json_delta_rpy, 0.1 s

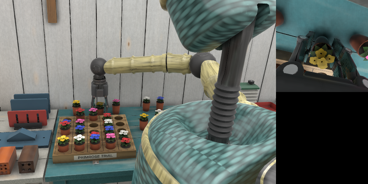R 883 -204 885, 0 0 -100, -44 -90 0, 46. Base. Camera -198 382 1475, 74 -56 -37, -59 -81 5

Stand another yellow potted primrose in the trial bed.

{"arm": {"position": {"x": -0.4, "y": 0.3, "z": 6.2}}}
